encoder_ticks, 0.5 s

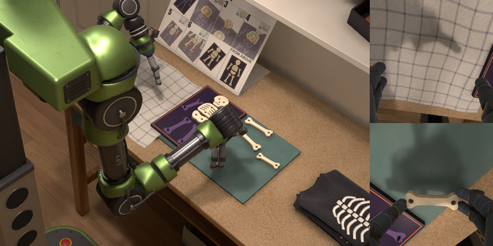R joints 12 -1 111 33 -88 126, 490 -244 855, 0 0 -100, -68 -74 0, 71, tips 0 -44 145, 12 43 147, -12 45 146. L joints -1 15 102 42 -107 113, 540 139 913, -1 0 -100, 9 -100 0, 126, tips 0 75 145, 12 -74 147, -12 -74 147. Torso joints 627. Base. Camera -484 -903 2248, 53 43 -73, 69 -72 7
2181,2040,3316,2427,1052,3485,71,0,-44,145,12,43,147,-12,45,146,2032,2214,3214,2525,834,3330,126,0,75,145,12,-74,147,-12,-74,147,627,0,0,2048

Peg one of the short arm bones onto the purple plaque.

2017,2178,3153,2224,1235,3826,57,0,-31,144,12,32,146,-12,32,145,2032,2214,3214,2525,834,3330,126,0,75,145,12,-74,147,-12,-74,147,627,0,0,2048
